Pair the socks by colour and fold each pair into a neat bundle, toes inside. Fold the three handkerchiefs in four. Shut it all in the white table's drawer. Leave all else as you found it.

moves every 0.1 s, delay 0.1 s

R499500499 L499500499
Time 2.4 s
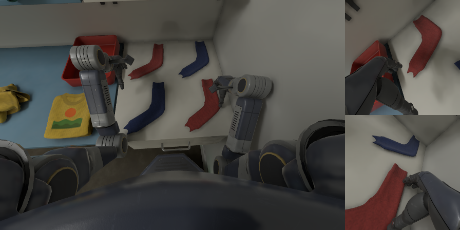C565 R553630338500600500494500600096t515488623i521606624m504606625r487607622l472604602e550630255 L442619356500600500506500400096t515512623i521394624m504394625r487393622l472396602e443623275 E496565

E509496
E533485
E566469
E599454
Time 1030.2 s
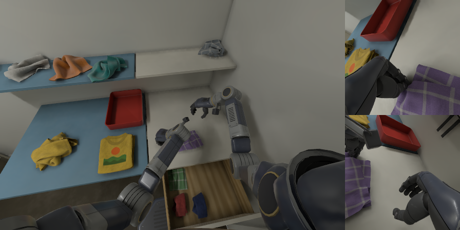C552 R534655371495600499414497551040t515519624i521574625m504574625r488575621l472576609e561624286 L485680341504600498584496446000t513454623i522450626m504450627r487453622l472451610e465626258 E490552

L499494498
L500491498
L500490497
L500489497
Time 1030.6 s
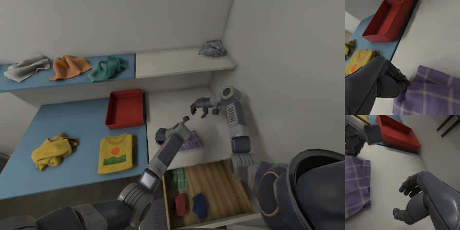C552 R534655371495600499414497551040t515519624i521574625m504574625r488575621l472576609e561624286 L486677341504600498584496446000t512451622i522450626m503448628r487453622l472451610e465626258 E490552

L500490498t509468480m502518490
L500491498i497519490
L500493498
L500496499
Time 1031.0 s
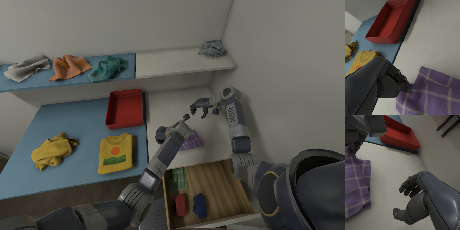C552 R534655371495600499414497551040t515519624i521574625m504574625r488575621l472576609e561624286 L486673341504600498584496446000t511449621i521454624m503447629r487453622l472451610e465626258 E490552

Li497520489
hold
hold
L499498497501502500500
L499496496502504499500
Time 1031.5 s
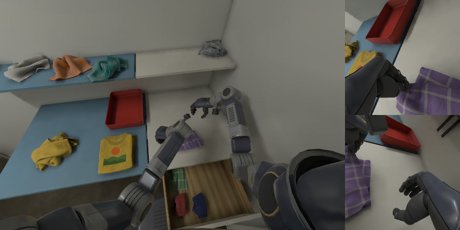C552 R534655371495600499414497551040t515519624i521574625m504574625r488575621l472576609e561624286 L486672341504600498584496446000t511449621i521454624m503447629r487453622l472451610e465626258 E490552

L500494495503506499500
L501492495504507498500
L501491494504508498500
L500489494504509498500
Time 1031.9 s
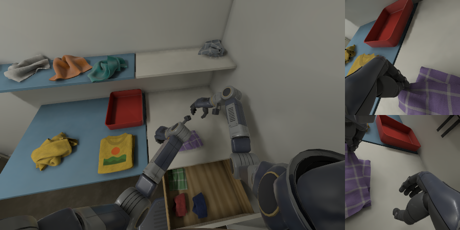C552 R534655371495600499414497551040t515519624i521574625m504574625r488575621l472576609e561624286 L487669340505600502579497439000t511449621i521454624m503447629r487453622l472451610e462628255 E490552

L500489494504509498500
L501489493504509498500
L501489493504509499500
L500489494504509498500
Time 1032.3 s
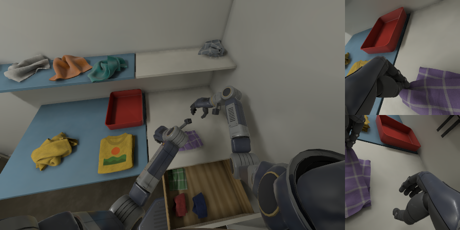C552 R534655371495600499414497551040t515519624i521574625m504574625r488575621l472576609e561624286 L487665337509599507570499428000t511448621i521455624m503446629r487453622l472451610e457631249 E490552

L500489494504509498500
L500488493504510498500
L501488493504510498500
L501488494504509498500
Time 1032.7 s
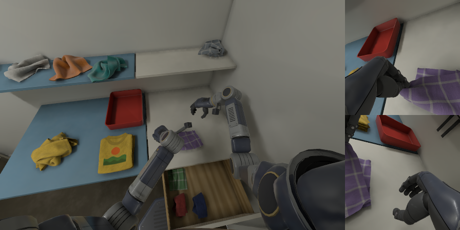C552 R534655371495600499414497551040t515519624i521574625m504574625r488575621l472576609e561624286 L488660335513599511559502419000t511448621i521455624m503446629r487453622l472451610e453633245 E490552

L500487494504509498500
L500487493504509498500
L500487493505509498500
L501487494505509498500
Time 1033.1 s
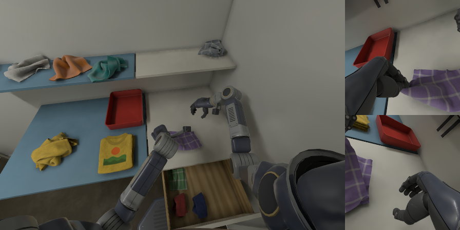C552 R534655371495600499414497551040t515519624i521574625m504574625r488575621l472576609e561624286 L489655333517597515548505412000t511448621i521455624m503446629r487453622l472451610e448634240 E490552

L501487493504509498500
L501486493504509498500
L500487494504509498500
L500489494503508498500
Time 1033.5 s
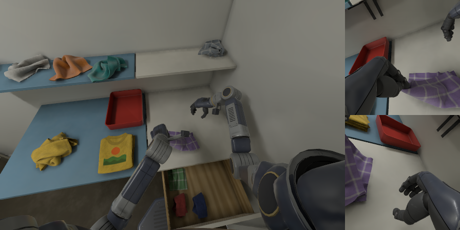C552 R534655371495600499414497551040t515519624i521574625m504574625r488575621l472576609e561624286 L490648331523596519534510407000t511448621i521456623m503446629r487453622l472451610e444635237 E490552

L500490495503506499500
L500492496502504499500
L500495498501502499500
hold
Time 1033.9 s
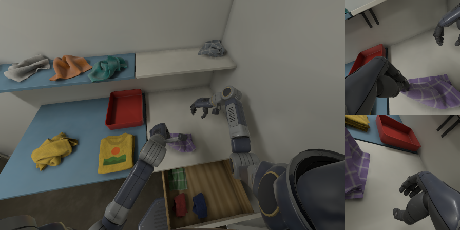C552 R534655371495600499414497551040t515519624i521574625m504574625r488575621l472576609e561624286 L490644329526594520526514404000t511448621i521456623m503446629r487453622l472451610e442635234 E490552

hold
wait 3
L499500498
L499498497501501500500
L500495496502502500500
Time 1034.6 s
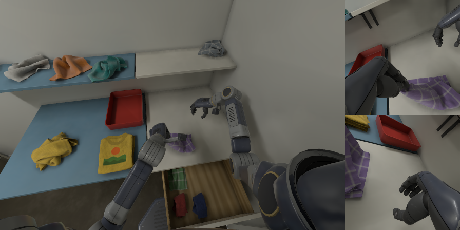C552 R534655371495600499414497551040t515519624i521574625m504574625r488575621l472576609e561624286 L490643329527594521525514404000t511448621i521456623m503446629r487453622l472451610e442635234 E490552

L500491495503502499500
L500490494504502499500
L500489494504502499500
L500488494504502499500
